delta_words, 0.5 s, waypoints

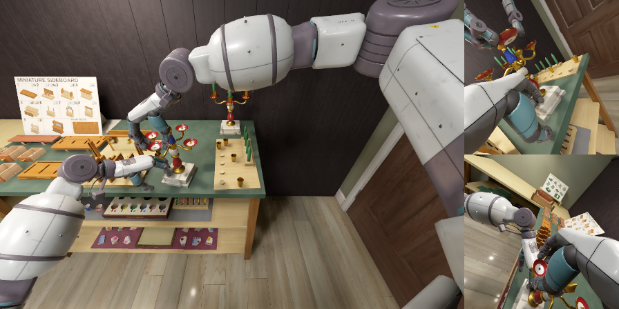R -250 326 452, -4 100 1, -99 -4 15, 42, tips 22 27 153, 34 89 154, 9 89 155. L -295 518 473, 25 93 26, -69 36 -63, 61, tips 22 -17 153, 30 -99 155, 6 -99 154. Base. Head -24 40. Camera 560, 0 64 77, 100 0 0

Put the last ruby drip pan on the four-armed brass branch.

R left 1 down 15 away 3 tipaway 0 close 15t501509499i499495500m500495499 L left 1 down 16 near 1 tipnear 2 tipleft 1 close 15t500501500i500500500m500509501 B500500500
